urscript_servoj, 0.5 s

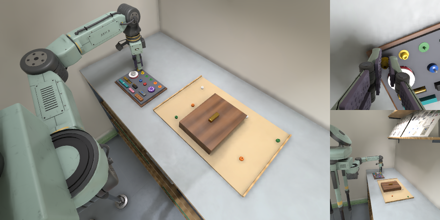R joints -91 99 88 81 -98 -93 26, 603 451 48, 0 0 -100, -28 -96 0, 10. Torso joints 594. Base. Camera 330 -181 587, 32 48 -81, 81 -59 -3
servoj([-1.5910, 1.7230, 1.5375, 1.4157, -1.7147, -1.6244, 0.4495])
rq_move(233)
set_torso([0.594])
set_base([0.000, 0.000, 0.0000])

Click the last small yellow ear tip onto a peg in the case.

servoj([-1.5915, 1.7070, 1.5417, 1.4204, -1.7000, -1.6176, 0.4468])
rq_move(254)
set_base([0.000, 0.000, -0.0001])
